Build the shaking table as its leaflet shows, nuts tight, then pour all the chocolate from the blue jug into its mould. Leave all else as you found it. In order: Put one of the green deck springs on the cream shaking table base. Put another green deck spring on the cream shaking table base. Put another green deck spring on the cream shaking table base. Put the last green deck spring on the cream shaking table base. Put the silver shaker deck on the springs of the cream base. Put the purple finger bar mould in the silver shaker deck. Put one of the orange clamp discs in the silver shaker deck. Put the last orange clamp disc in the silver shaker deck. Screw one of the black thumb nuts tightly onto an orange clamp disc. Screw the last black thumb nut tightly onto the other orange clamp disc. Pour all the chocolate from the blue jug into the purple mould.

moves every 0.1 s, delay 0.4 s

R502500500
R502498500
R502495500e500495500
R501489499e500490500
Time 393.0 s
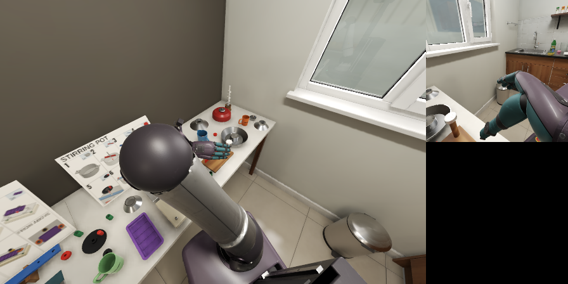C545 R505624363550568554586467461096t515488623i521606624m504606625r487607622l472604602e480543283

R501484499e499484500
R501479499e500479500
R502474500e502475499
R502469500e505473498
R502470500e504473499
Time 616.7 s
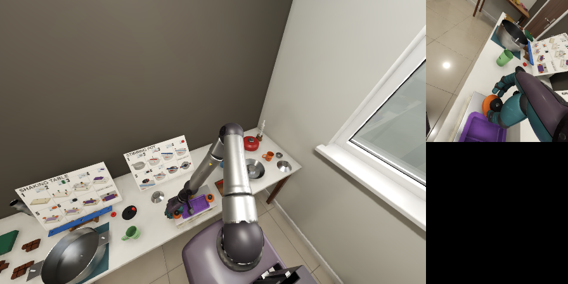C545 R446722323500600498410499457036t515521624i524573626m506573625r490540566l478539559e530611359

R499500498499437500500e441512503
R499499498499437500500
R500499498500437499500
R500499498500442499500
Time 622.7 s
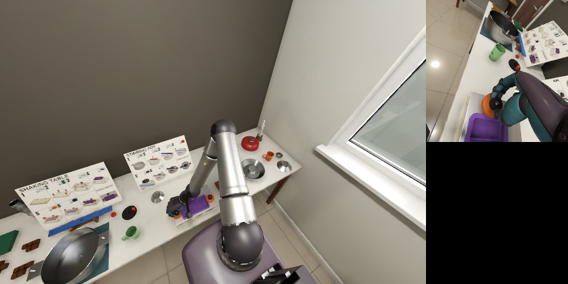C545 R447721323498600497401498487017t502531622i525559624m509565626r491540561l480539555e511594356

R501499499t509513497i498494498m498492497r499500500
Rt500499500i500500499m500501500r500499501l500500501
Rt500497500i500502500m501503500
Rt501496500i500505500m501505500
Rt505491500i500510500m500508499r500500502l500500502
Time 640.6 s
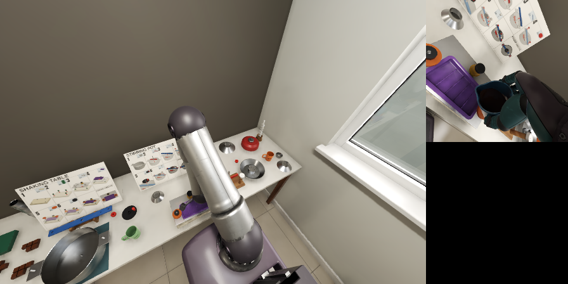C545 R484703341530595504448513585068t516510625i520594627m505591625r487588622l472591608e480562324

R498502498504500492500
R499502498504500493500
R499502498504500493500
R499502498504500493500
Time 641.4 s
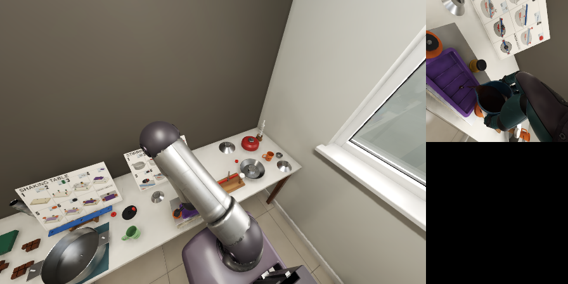C545 R483705341545588512451514586068t516510625i520594627m505591625r487588622l472591608e466567315

R500500499r500499500
hold
hold
hold
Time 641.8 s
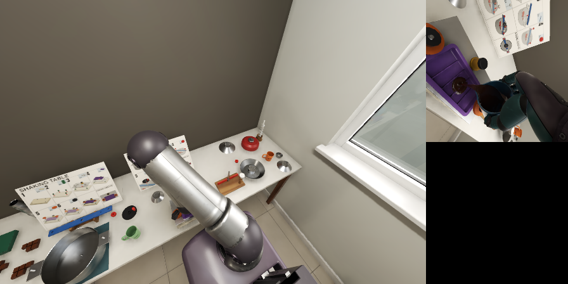C545 R482706340553583516452514587068t515510625i521594627m505591626r487588622l472591608e459570310

hold
hold
R503499500
hold
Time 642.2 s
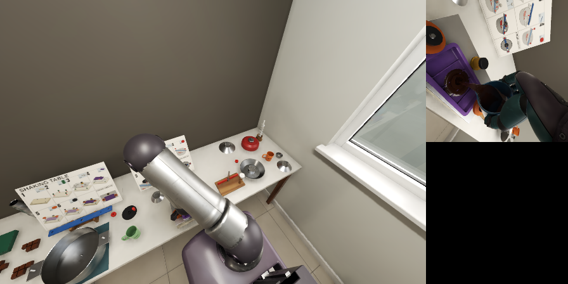C545 R482706340555582516452515587068t515510625i521594627m505591626r487588622l472591608e458570308

hold
hold
hold
hold
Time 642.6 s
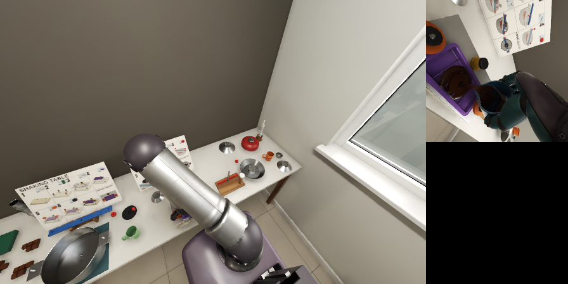C545 R482706340555582516452515587068t515510625i521594627m505591626r487588622l472591608e458570308

hold
hold
R501500499502500497500
R500501498503500495500
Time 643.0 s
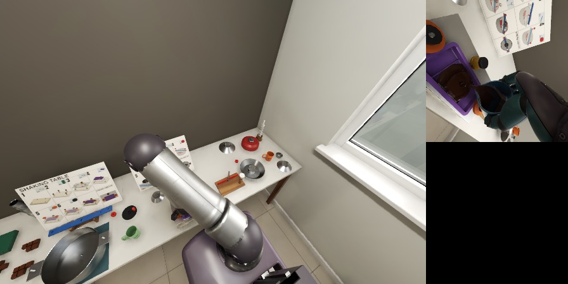C545 R482706340555582516452515587068t515510625i521594627m505591626r487588622l472591608e458570309

R498502498504500493500
R497503498504500493500
R498503498504500493500
R498503498504500493500
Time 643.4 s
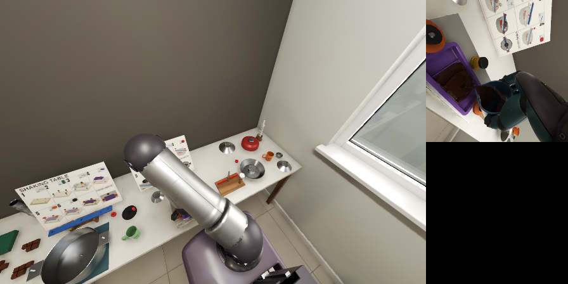C545 R482706340555582516453515587068t515510625i521594627m505591626r487588622l472591608e458571308

R498503498504499493500
R498503498503499492500
R498503498503500492500
R498503498504500493500
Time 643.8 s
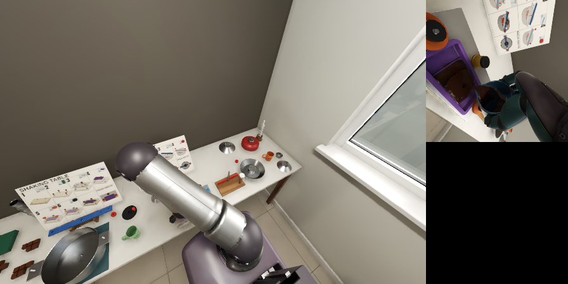C545 R482707340562576520454515587068t515510625i521594627m505591626r487588622l472591608e453575304

R497503497504500493500
R498502497504500493500
R497501497504500493500
R498500498504500493500t501531495
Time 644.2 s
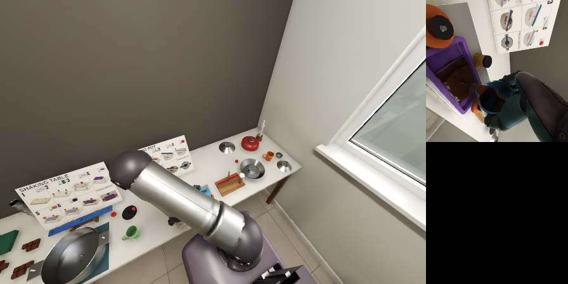C545 R481708340568569523455515588068t515510625i521594627m505591626r487588622l472591608e449579301

R499499498503500494500
R499499498502500495500
R499498498503500494500
R497498497504500491500
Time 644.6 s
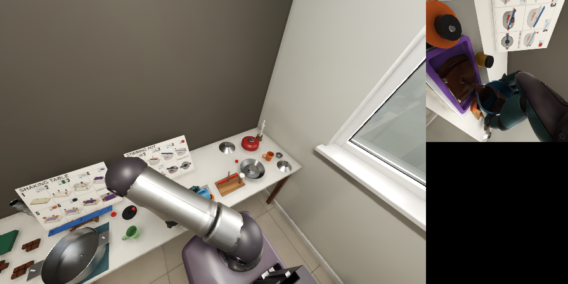C545 R480709339575561526456515589068t515510625i521594627m505591626r487588622l472591608e445584298

R496498497505500489500
R495499497506500489500
R496500497506500489500
R496500497506500488500
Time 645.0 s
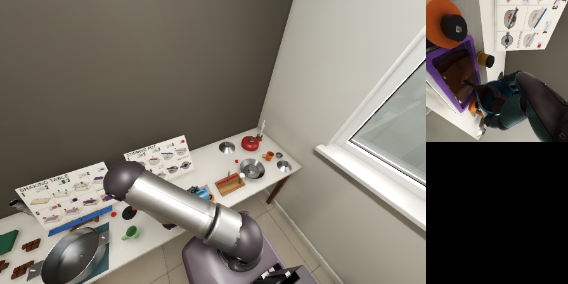C545 R479709338578556528457515589068t516510625i521594627m505591626r487588622l472591608e444585297

R496500497506500488500
R496500497506500488500
R495500496506500489500
R496500496506500489500
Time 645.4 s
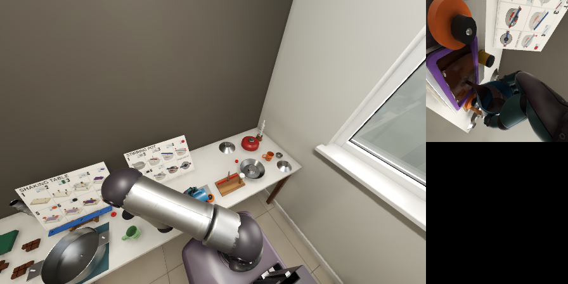C545 R477708338585543531459515590068t516510625i521594627m505591626r487588622l472591608e441591295

R496501497506500488500
R496501497505499489500
R497501498504500492500
hold
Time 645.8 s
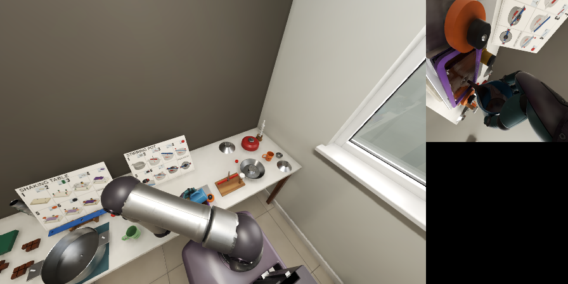C545 R476708337590529533461514591068t516510625i521594627m505591626r487588622l472591608e439598293

hold
hold
hold
hold
